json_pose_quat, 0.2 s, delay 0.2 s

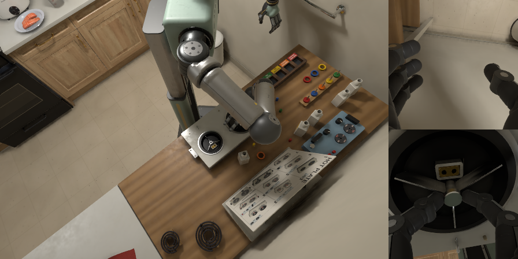R 266 -220 86, -17 -1 -99, -70 -70 13, 19, tips 0 -20 144, 23 92 135, 0 17 147, -23 93 135. L 393 343 185, 0 0 -100, -75 66 0, 73, tips 0 46 145, 23 -45 147, 0 -45 147, -23 -45 147. Base. Camera 226 -770 1204, -17 38 -91, 98 12 -13
{"right": {"position": [0.266, -0.220, 0.086], "rotation": [0.039, 0.919, -0.384, -0.077], "gripper": 0.019, "thumb": [0.000, -0.020, 0.144], "index": [0.023, 0.092, 0.135], "middle": [0.000, 0.017, 0.147], "ring": [-0.023, 0.093, 0.135]}, "left": {"position": [0.393, 0.343, 0.185], "rotation": [0.000, -0.410, 0.912, 0.001], "gripper": 0.073, "thumb": [0.000, 0.046, 0.145], "index": [0.023, -0.045, 0.147], "middle": [0.000, -0.045, 0.147], "ring": [-0.023, -0.045, 0.147]}, "base": [0.000, 0.000, 0.000]}

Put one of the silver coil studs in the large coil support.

{"right": {"gripper": 0.028, "thumb": [0.000, -0.025, 0.144], "index": [0.023, 0.093, 0.135], "middle": [0.000, 0.022, 0.147], "ring": [-0.023, 0.095, 0.135]}, "left": {"position": [0.393, 0.344, 0.185], "gripper": 0.074, "thumb": [0.000, 0.047, 0.145]}}
